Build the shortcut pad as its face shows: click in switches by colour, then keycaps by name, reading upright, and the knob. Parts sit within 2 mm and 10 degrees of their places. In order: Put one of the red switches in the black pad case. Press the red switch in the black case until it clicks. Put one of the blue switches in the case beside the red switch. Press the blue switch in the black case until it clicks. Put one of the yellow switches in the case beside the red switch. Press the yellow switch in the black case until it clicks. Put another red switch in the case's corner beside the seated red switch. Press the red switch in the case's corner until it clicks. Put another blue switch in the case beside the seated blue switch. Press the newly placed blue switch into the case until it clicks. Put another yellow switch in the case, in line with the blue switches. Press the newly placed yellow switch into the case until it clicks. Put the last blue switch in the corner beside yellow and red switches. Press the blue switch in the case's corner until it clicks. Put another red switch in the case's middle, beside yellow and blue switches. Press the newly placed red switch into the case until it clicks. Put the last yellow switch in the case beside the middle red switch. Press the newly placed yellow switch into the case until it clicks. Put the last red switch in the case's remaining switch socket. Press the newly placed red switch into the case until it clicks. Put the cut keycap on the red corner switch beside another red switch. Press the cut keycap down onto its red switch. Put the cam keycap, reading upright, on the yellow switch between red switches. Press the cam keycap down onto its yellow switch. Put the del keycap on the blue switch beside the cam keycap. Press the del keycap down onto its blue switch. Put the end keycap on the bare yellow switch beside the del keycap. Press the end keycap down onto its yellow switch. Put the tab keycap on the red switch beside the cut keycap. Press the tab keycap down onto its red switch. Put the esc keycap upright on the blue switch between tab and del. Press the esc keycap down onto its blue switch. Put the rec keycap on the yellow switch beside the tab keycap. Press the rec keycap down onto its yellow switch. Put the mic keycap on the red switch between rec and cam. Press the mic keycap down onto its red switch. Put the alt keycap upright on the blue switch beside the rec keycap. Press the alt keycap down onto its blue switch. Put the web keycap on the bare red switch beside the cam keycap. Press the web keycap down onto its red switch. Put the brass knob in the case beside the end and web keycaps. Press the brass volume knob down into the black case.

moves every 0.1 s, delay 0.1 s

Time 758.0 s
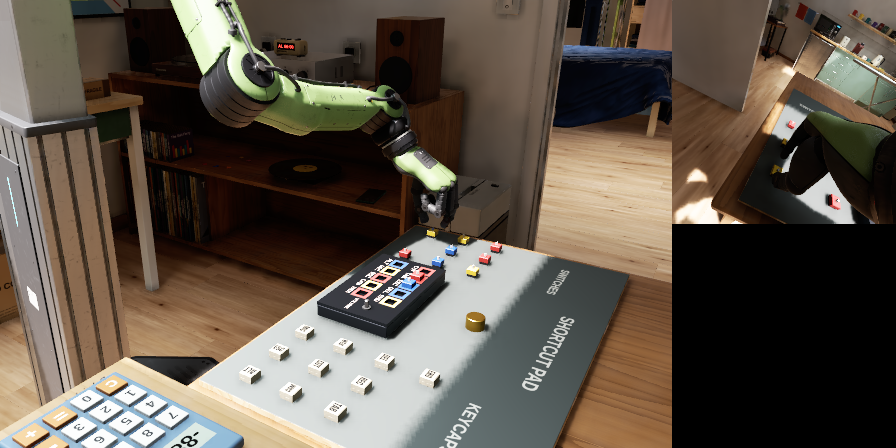C522 R546600507506599512582501443012t515528624i515567626m506544574r490540566e468534467

R500500500
R500501500501500500500t500503500i500494499
R500509500t500504500
R499516500502500501500t500504500i500494500
R499512500t500503500i500496500
Rt500503500i501496500
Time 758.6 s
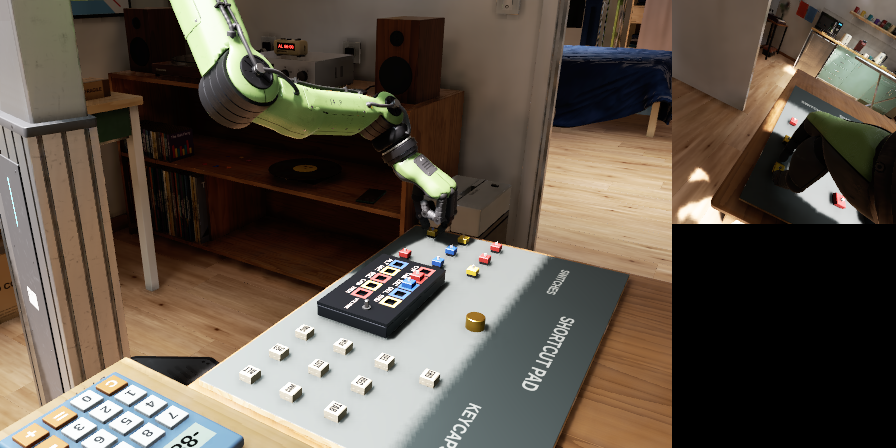C522 R546603507506599514582503443006t515531624i515561625m506544574r490540566e467535468

R500500500t500502499
Rt501506498i501493498m500500497r500500498
Rr500500497
R500498500t501507499i501493498m500500497r500500497
R500489500500500498500m500500497r500500497
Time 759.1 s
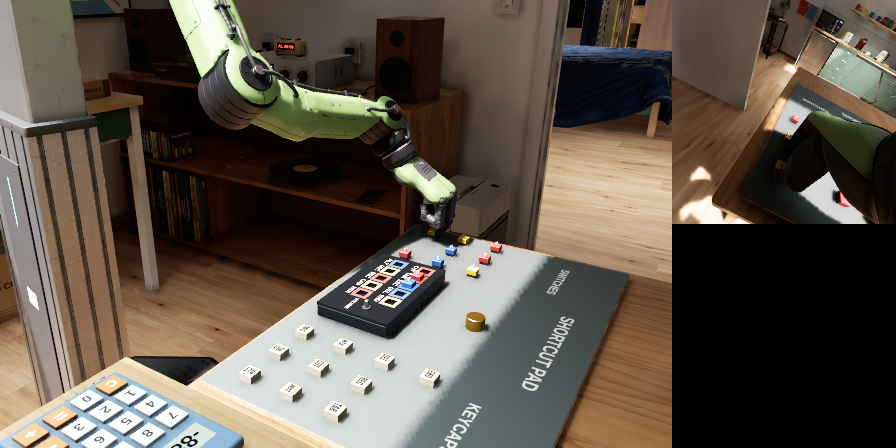C522 R546604507506599514582503443004t515532624i516559626m506544572r490540564e467536469

R498478497500499496500t500507498m500500497r500500497
R492471486499499494500m500500497r500500497
R485471473498500494500
R479483462498500495500m500500497r500501498
R477495456
